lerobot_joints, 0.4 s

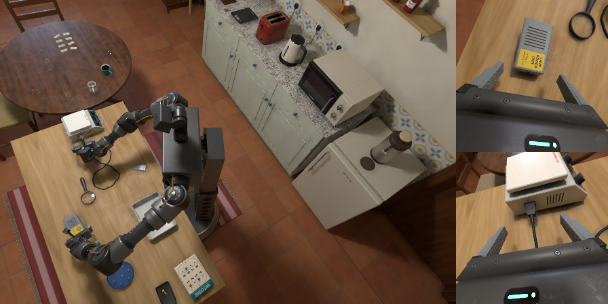R joints 47 12 -74 53 24 -90 -89, 672 -298 83, 37 -73 -57, -89 -46 0, 109. L joints 77 40 -124 76 -13 9 -104, 618 281 73, 33 -47 -82, -82 -57 0, 110. Torso joints 839. Base. Camera 57 659 1748, -17 -45 -87, -98 10 15
{"right_j1.pos": 47.3, "right_j2.pos": 11.5, "right_j3.pos": -73.9, "right_j4.pos": 52.9, "right_j5.pos": 23.5, "right_j6.pos": -90.2, "right_j7.pos": -88.7, "right_grip.pos": 99, "left_j1.pos": 77.3, "left_j2.pos": 40.5, "left_j3.pos": -124.0, "left_j4.pos": 75.8, "left_j5.pos": -12.7, "left_j6.pos": 9.4, "left_j7.pos": -103.9, "left_grip.pos": 100, "t1.pos": 839.3, "forward.pos": 0.0, "left.pos": 0.0, "turn_left.pos": 0.0}

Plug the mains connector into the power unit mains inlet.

{"right_j1.pos": 46.6, "right_j2.pos": 8.8, "right_j3.pos": -68.9, "right_j4.pos": 40.6, "right_j5.pos": 22.8, "right_j6.pos": -79.4, "right_j7.pos": -90.4, "right_grip.pos": 44, "left_j1.pos": 73.7, "left_j2.pos": 35.7, "left_j3.pos": -123.5, "left_j4.pos": 67.9, "left_j5.pos": -11.6, "left_j6.pos": 12.4, "left_j7.pos": -103.8, "left_grip.pos": 93, "t1.pos": 840.1, "forward.pos": 0.0, "left.pos": 0.0, "turn_left.pos": 0.0}
